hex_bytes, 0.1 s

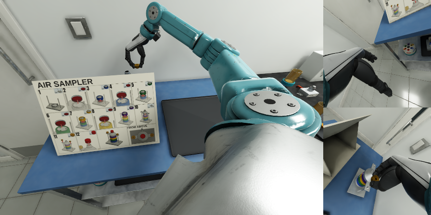R -119 291 567, 1 100 -1, -100 1 4, 18, tips 15 30 124, 21 62 126, 4 63 125. L -353 469 -57, 5 100 -4, 79 -6 -61, 96, tips 15 12 123, 21 -106 124, 4 -106 125. Base. Head -53 46. Camera 1361, 0 72 70, 100 0 0

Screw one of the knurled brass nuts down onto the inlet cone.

8089328097E97F88A5F85800800800800800800800800800800800800800800800000800800800800800800800800800800800800800800
